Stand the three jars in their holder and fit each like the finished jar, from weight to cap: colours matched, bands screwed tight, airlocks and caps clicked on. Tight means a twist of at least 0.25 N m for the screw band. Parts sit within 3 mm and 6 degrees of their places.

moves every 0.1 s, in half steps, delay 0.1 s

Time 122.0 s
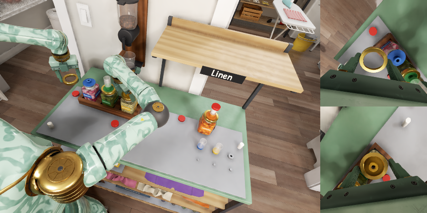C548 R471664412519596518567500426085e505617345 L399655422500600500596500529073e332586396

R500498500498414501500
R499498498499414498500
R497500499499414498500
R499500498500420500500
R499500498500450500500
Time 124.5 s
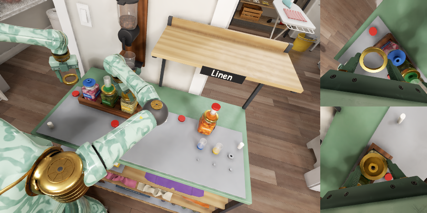C548 R472664412523597511546500411073e503614347 L399655422500600500596500529073e332586396

R499498498503552501512
R498498501503530501500
R498498501502498499500
R499500498500460500500e515524489
R499500498500430500500
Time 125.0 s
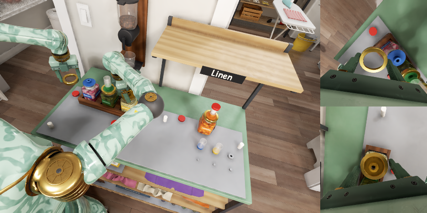C548 R472664412526597504516500401085e500610350 L399655422500600500596500529073e332586396

R502500499500416500500
R500498500500412500500
R498498501500414500500
R500500500500414500500
R500500500500414500500
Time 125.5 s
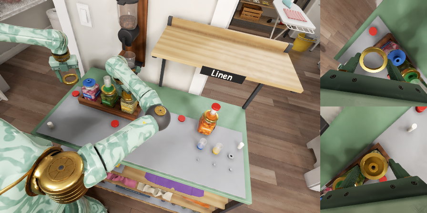C548 R471663412516597520578500438085e507619343 L399655422500600500596500529073e332586396

R499500498499414498500e514536478
R497500499499414498500
R497500499500420500500
R499498498500450500500
hold
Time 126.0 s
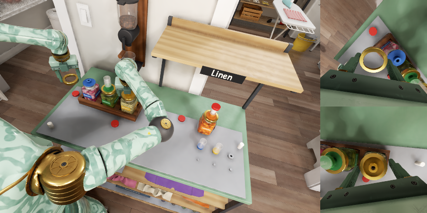C548 R471664412496597525599501512085e510628338 L399655422500600500596500529073e332586396

hold
hold
hold
R497498499500500500492
R497498499500502500500
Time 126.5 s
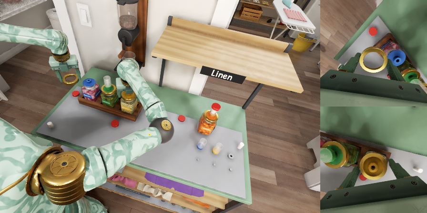C548 R471664412495597525598500520085e511628338 L399655422500600500596500529073e332586396

R497500499500506500492
R499500498502516499500
R499500498500528500490
R499500498500542500490
R499500498500552500490
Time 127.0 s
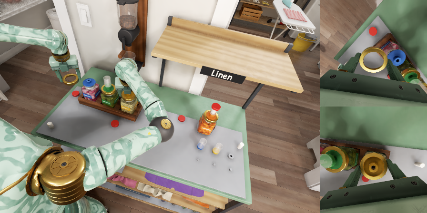C548 R471664412499597526600500504073e510627338 L399655422500600500596500529073e332586396

R499500498501556502500
R499500498501556502500
R499500498501558502500
R497500499501558502500
R497498499501556502500
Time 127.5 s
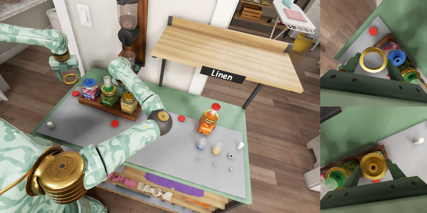C548 R471664412512597522588500452073e508622341 L399655422500600500596500529073e332586396

R497498499503556501500
R497498499503558501500
R497498499503558501500
R497498499503556501500e483484516
R497498499503556501500
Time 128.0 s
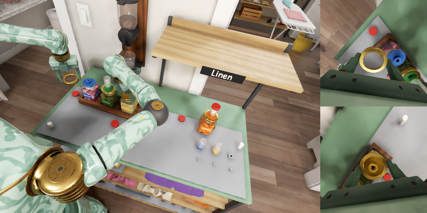C548 R472664412523597513551500414073e504615346 L399655422500600500596500529073e332586396

R497498499503558501500
R497498499503554501512
hold
R498498501503498501500
R500498500501460502500
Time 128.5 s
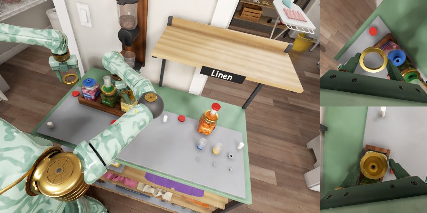C548 R471664412526597504514500401085e500610350 L399655422500600500596500529073e332586396

R500500500500430500500
R500500500500416500500
R500498500500414500500e527544473
R500498500502414499500
R499500498501414497500
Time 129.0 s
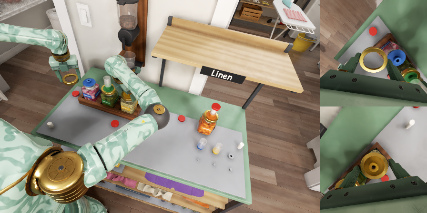C548 R471664412517597519573501432085e505618345 L399655422500600500596500529073e332586396

R499500498499414498500
R500500500500414500500
R500500500500414500500
R499500498499420498500
R497498499499450498500
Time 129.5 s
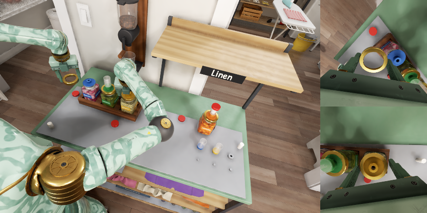C548 R471664412498597526600500506085e510627338 L399655422500600500596500529073e332586396

R497498499500482500500
hold
hold
R502500499
R502500499500502500492
hold
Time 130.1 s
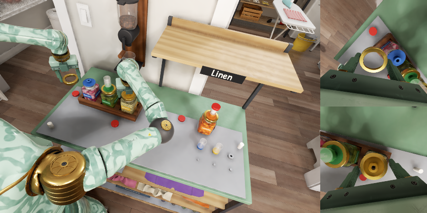C548 R471664412494597525598500520085e511628337 L399655422500600500596500529073e332586396

R499498498500506500490
R499498498500516500500
R501498497500528500490
R501498497500540500490
R501498497500548500490
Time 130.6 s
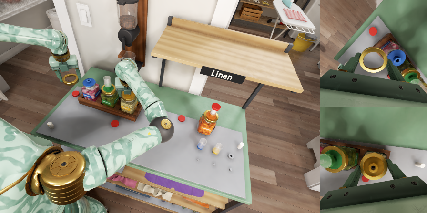C548 R471664412499597526600500505073e510627338 L399655422500600500596500529073e332586396

R499498498500552500500
R499498498500554500500
R499498498500554500500
R499498498500552500500e489488514
R499498498502552499500
